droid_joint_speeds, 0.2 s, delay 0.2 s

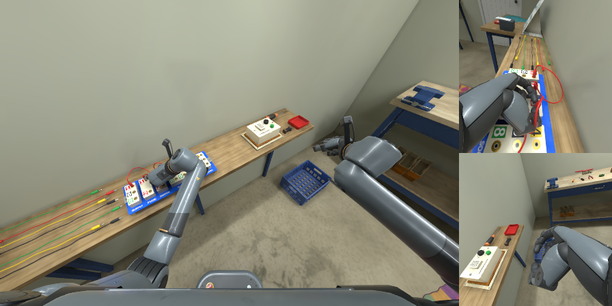R joints -11 61 -3 139 19 -75 126, 522 -327 230, 59 40 -70, 42 -89 -16, 9, tips 17 28 107, 26 64 109, 6 44 75, -13 40 67. L joints 9 -1 -12 90 -48 -106 159, 521 322 59, 56 42 -71, 72 -68 17, 0, tips 17 -34 108, 25 -57 108, 6 -44 71, -13 -40 63. Torso joints 722. Base. Head 0 48. Camera 130 0 625, 67 0 -74, 0 -100 0

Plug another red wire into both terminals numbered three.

[-0.01, 0.00, 0.01, 0.01, 0.00, 0.00, 0.00, 0.90, 0.000, 0.000, 0.000, 0.000, 0.000, 0.000, 0.000, 0.000, 0.000, 0.000, 0.000, 0.000, 0.00, 0.00, 0.00, 0.02, 0.00, -0.01, -0.01, 0.94, 0.000, 0.000, 0.000, -0.003, 0.006, 0.000, 0.000, 0.000, 0.000, 0.000, 0.000, 0.000, 0.000, 0.000, 0.000, 0.00, 0.00, 0.00]
